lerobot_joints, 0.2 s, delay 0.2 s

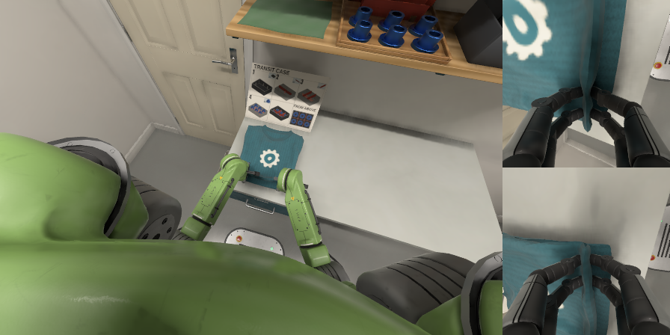R joints -29 -29 39 89 141 97 0, 425 -55 57, 36 0 -93, -93 -1 -36, 5, tips 18 -11 144, 18 10 144, -18 10 145, -18 -9 144. L joints -11 -46 58 80 21 -85 36, 423 150 57, 36 0 -93, -93 -1 -36, 4, tips 19 10 144, 18 -10 144, -18 -10 144, -18 10 145. Torso joints 801. Base. Camera 91 17 827, 43 12 -90, 27 -96 0
{"right_j1.pos": -29.2, "right_j2.pos": -28.5, "right_j3.pos": 38.7, "right_j4.pos": 88.8, "right_j5.pos": 140.5, "right_j6.pos": 96.5, "right_j7.pos": -0.3, "right_grip.pos": 4, "right_thumb_x.pos": 17.8, "right_thumb_y.pos": -11.0, "right_thumb_z.pos": 144.4, "right_index_x.pos": 18.4, "right_index_y.pos": 9.5, "right_index_z.pos": 144.5, "right_middle_x.pos": -18.4, "right_middle_y.pos": 10.1, "right_middle_z.pos": 144.9, "right_ring_x.pos": -18.4, "right_ring_y.pos": -9.0, "right_ring_z.pos": 143.9, "left_j1.pos": -10.5, "left_j2.pos": -45.9, "left_j3.pos": 58.2, "left_j4.pos": 80.3, "left_j5.pos": 20.8, "left_j6.pos": -85.0, "left_j7.pos": 36.0, "left_grip.pos": 3, "left_thumb_x.pos": 19.4, "left_thumb_y.pos": 9.8, "left_thumb_z.pos": 144.3, "left_index_x.pos": 18.4, "left_index_y.pos": -9.9, "left_index_z.pos": 144.3, "left_middle_x.pos": -18.4, "left_middle_y.pos": -9.7, "left_middle_z.pos": 144.2, "left_ring_x.pos": -18.4, "left_ring_y.pos": 10.4, "left_ring_z.pos": 145.2, "t1.pos": 801.2, "forward.pos": 0.0, "left.pos": 0.0, "turn_left.pos": 0.0}

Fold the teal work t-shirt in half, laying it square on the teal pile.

{"right_j1.pos": -29.1, "right_j2.pos": -28.7, "right_j3.pos": 38.9, "right_j4.pos": 88.7, "right_j5.pos": 140.5, "right_j6.pos": 97.3, "right_j7.pos": -0.7, "right_grip.pos": 0, "right_thumb_x.pos": 18.7, "right_thumb_y.pos": 12.9, "right_thumb_z.pos": 131.2, "right_index_x.pos": 18.4, "right_index_y.pos": -24.0, "right_index_z.pos": 122.9, "right_middle_x.pos": -18.4, "right_middle_y.pos": -24.3, "right_middle_z.pos": 122.5, "right_ring_x.pos": -18.4, "right_ring_y.pos": 24.3, "right_ring_z.pos": 122.5, "left_j1.pos": -10.5, "left_j2.pos": -46.1, "left_j3.pos": 58.5, "left_j4.pos": 80.4, "left_j5.pos": 21.1, "left_j6.pos": -85.8, "left_j7.pos": 36.2, "left_grip.pos": 0, "left_thumb_x.pos": 18.4, "left_thumb_y.pos": -14.2, "left_thumb_z.pos": 130.4, "left_index_x.pos": 18.4, "left_index_y.pos": 25.2, "left_index_z.pos": 121.0, "left_middle_x.pos": -18.4, "left_middle_y.pos": 25.9, "left_middle_z.pos": 120.9, "left_ring_x.pos": -18.4, "left_ring_y.pos": -25.8, "left_ring_z.pos": 121.3, "t1.pos": 800.6, "forward.pos": -0.1, "left.pos": -0.2, "turn_left.pos": 0.0}
